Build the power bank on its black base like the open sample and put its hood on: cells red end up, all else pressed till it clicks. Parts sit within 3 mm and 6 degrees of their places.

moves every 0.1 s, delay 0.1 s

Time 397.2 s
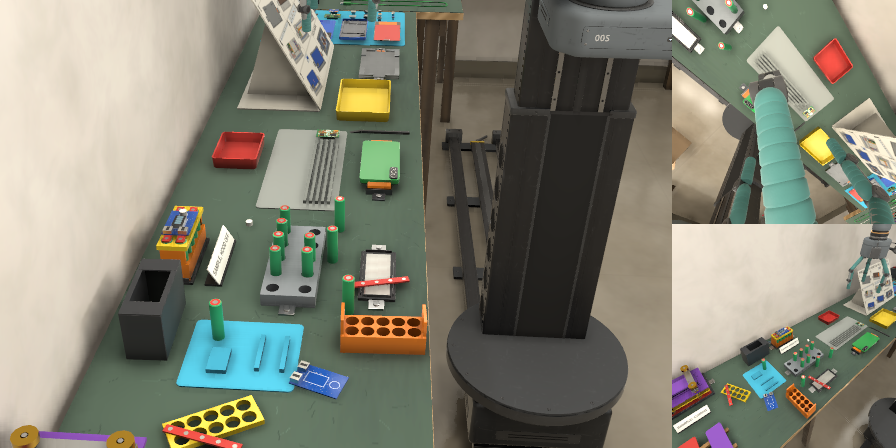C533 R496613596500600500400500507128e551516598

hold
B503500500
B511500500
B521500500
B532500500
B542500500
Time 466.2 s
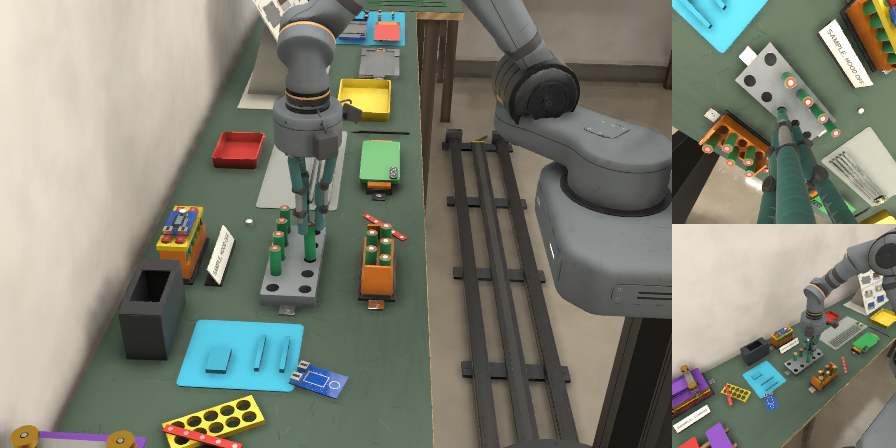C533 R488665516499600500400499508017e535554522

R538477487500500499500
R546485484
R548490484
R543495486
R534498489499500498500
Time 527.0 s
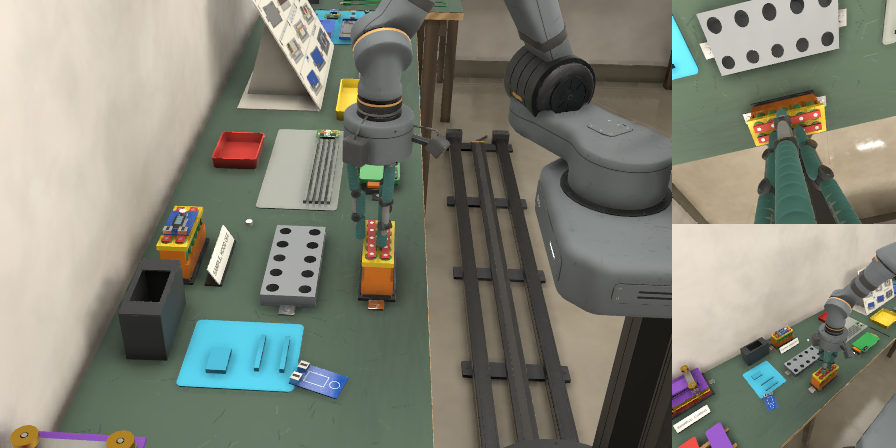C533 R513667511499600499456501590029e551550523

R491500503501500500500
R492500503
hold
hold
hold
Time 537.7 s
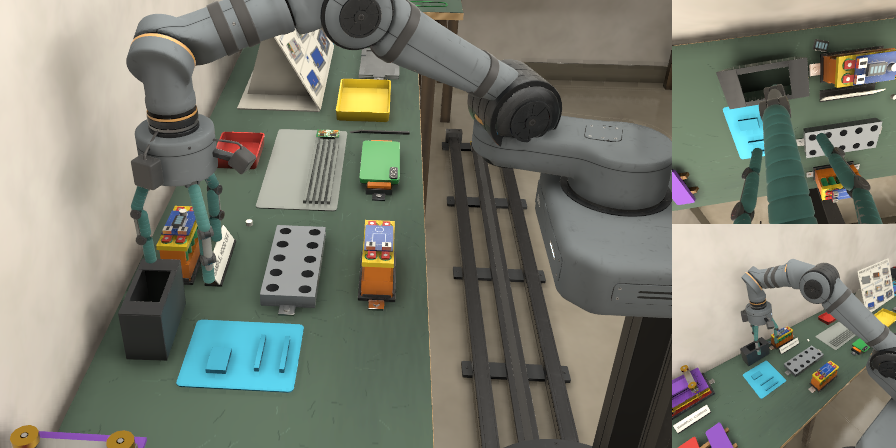C533 R446660482501600500450500586101e502578495

R480507493500503501500
R491509498
R497505501
hold
R499500499
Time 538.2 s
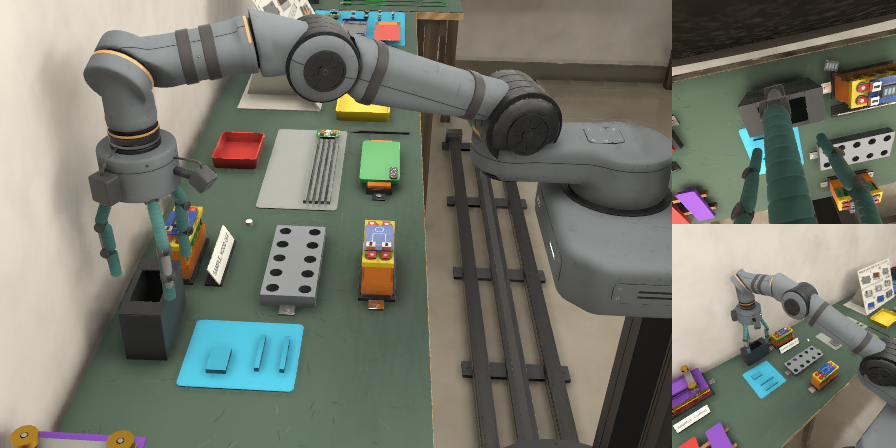C533 R436663479501600500454500589101e494590489

hold
R500501500
R500508501500500501500
R499516502499499501500
R499520503
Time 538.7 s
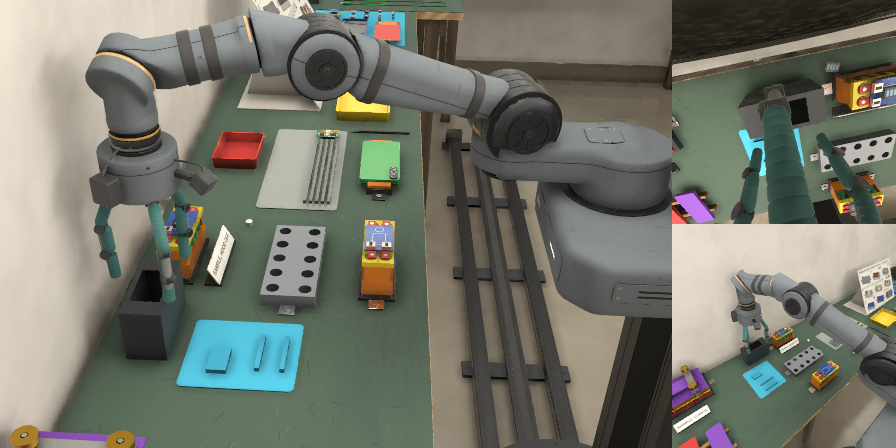C533 R436666478500600500454500589101e494590490

R499521501
R499516499
R499509500500500501468
R500505501
hold
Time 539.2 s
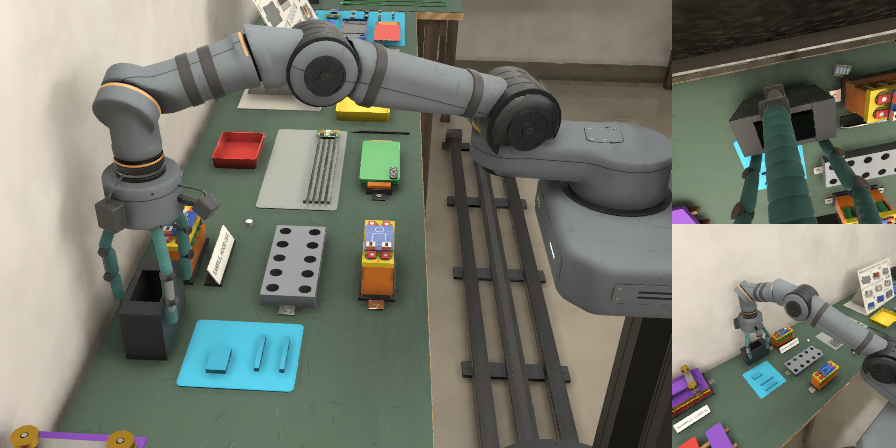C533 R436674479499600500453500588100e494592490

hold
hold
hold
hold
hold
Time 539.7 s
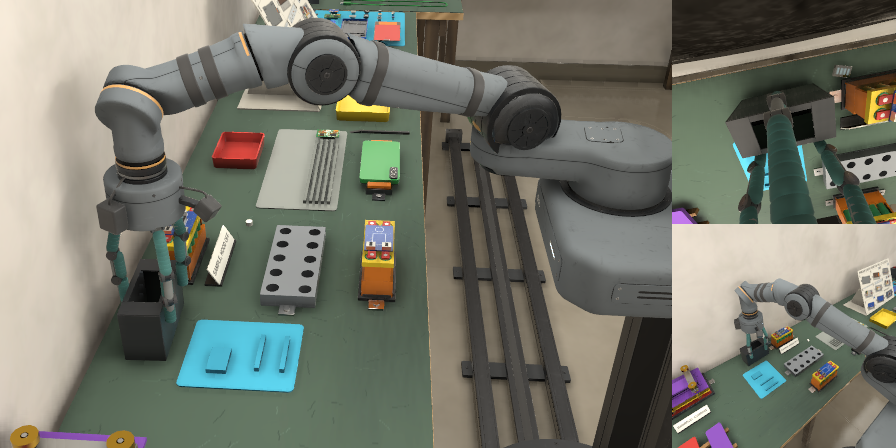C533 R436675479499600500453500588081e494592491

R500499500
R500492500
R503484499
R519483496500501500500
R536486493e526465508
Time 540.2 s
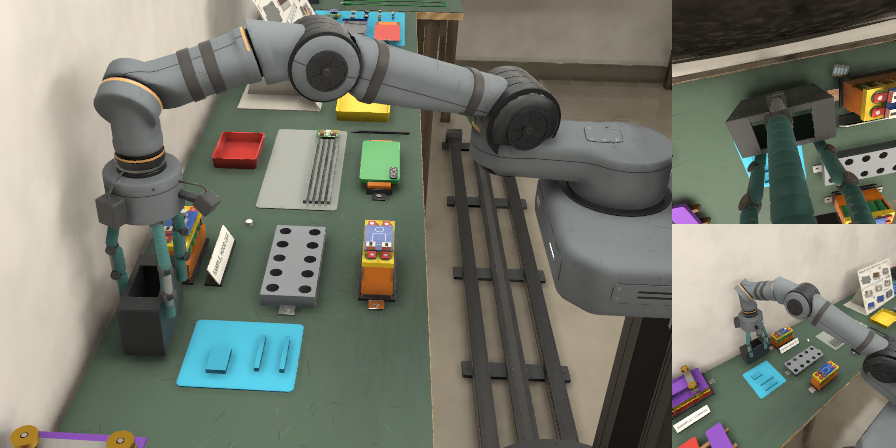C533 R436671479499600499453500588081e494590491

R547491491e533465509
R552497490500501499500e535471508
R553500489e533474504
R553501488e532476502
R553501488
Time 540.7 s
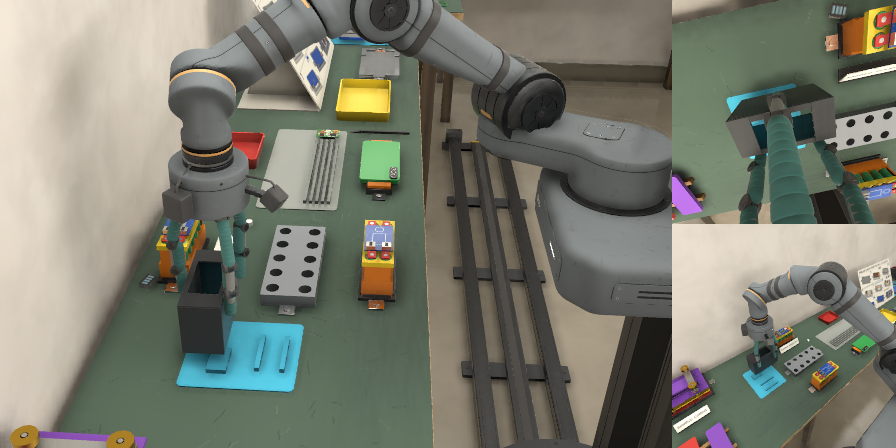C533 R460668474498600500455499589081e513572495

R553501489
R553501489500501498500
R550501490
R545502491
R537504492
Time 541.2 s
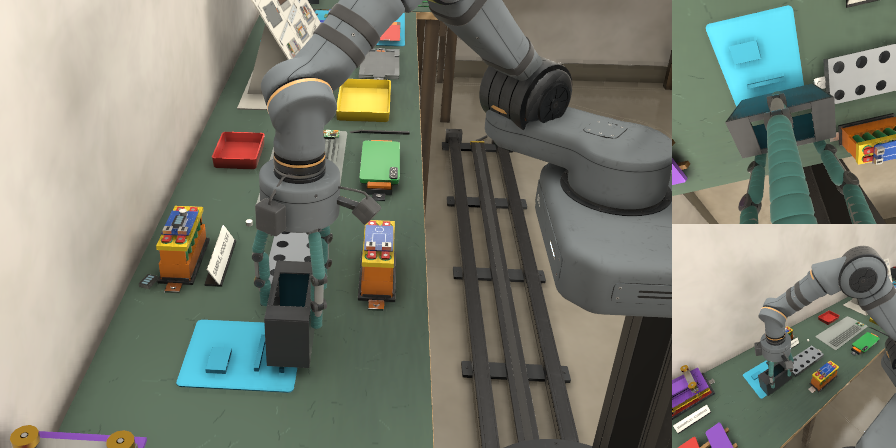C533 R489668467498600500456499590081e530561496

R522508495
R508510498
R502508500
hold
hold
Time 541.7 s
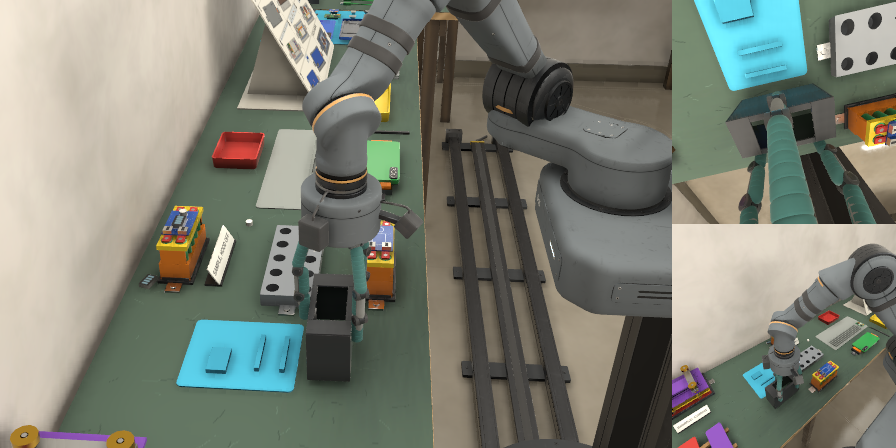C533 R500672465500600500456500590081e535560494

hold
R499502498500501500500
R499504496500502500500
R500505496
R500504498
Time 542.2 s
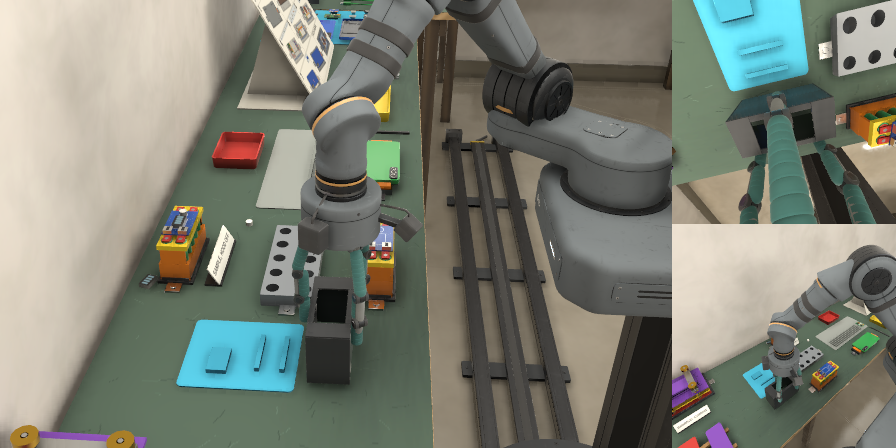C533 R500673464500600500457500590081e534561493

hold
hold
hold
R500500500500500500511
hold
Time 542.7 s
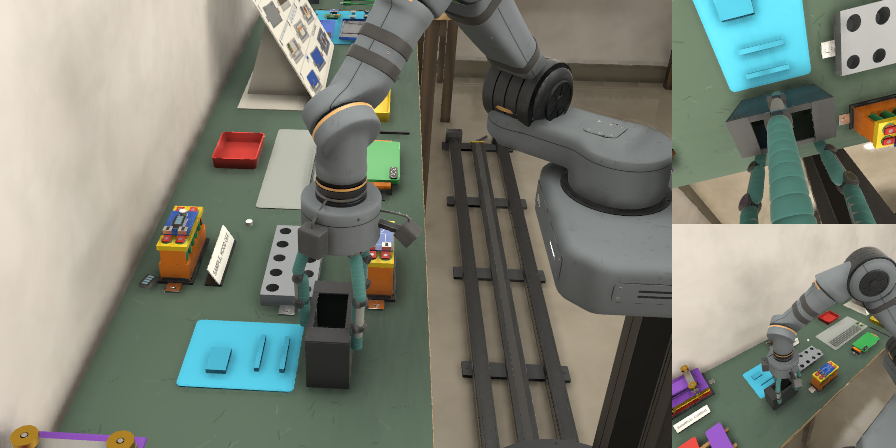C533 R500674464500600500457500590082e534561493

hold
hold
hold
hold
R500496500
R500489500
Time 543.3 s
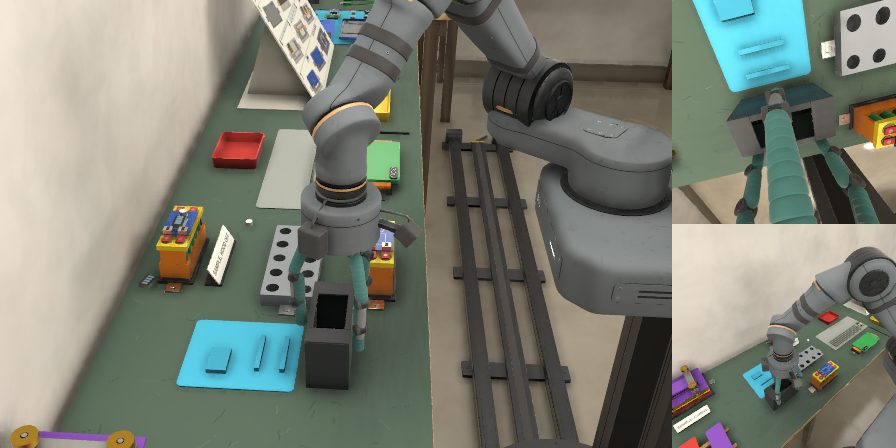C533 R500674464500600500457500590092e534561493

R500478501500498500500
R499469501502495501500
R489472506505492502460
R471487514507488502460
R457499519508486501460
